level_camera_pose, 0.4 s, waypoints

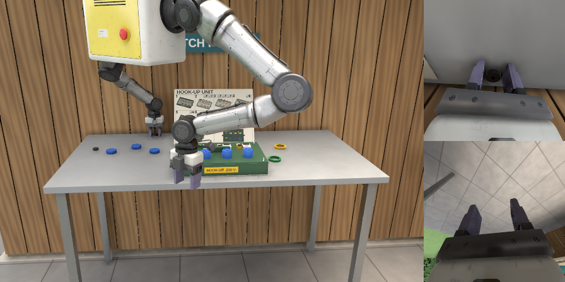R -77 480 994, -1 100 -1, 79 0 -61, 58. L -313 601 1844, 0 100 0, -100 0 2, 38. Base. Camera 614, 0 33 94, 100 0 0
R481620498499600499579500439058 L422650711500600500400500502038 B500500500

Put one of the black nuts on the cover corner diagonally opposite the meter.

R481620498499600499578500438058 L422650711500600500400500503000 B501500500
